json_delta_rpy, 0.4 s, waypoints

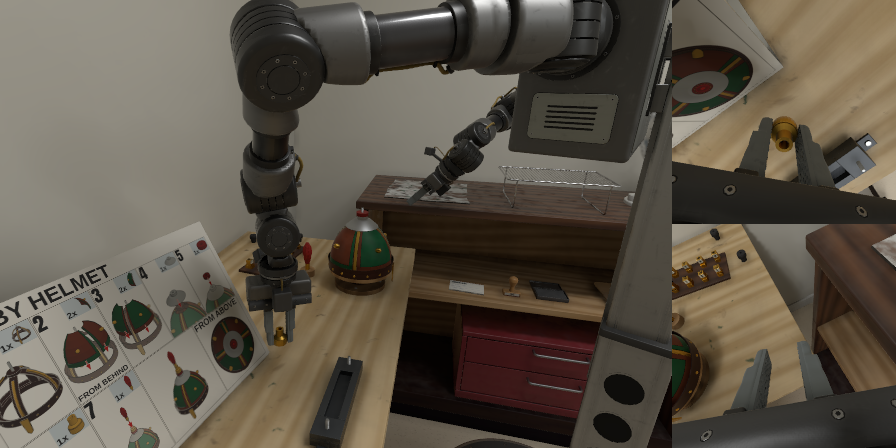R 496 -186 186, 68 12 -72, 17 -98 0, 29. L 403 477 78, 1 1 -100, -55 -84 -1, 25. Base. Camera -80 914 524, 59 -74 -33, -78 -63 1

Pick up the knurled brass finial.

{"right": {"position": {"x": -0.6, "y": 0.0, "z": 0.3}}, "left": {"position": {"x": 13.5, "y": -63.7, "z": 83.0}, "rotation": {"roll": -0.4, "pitch": -0.1, "yaw": 25.8}, "grip": 0.12}, "base": {"forward": -0.2, "left": 0.0, "turn_left": 0.0}}
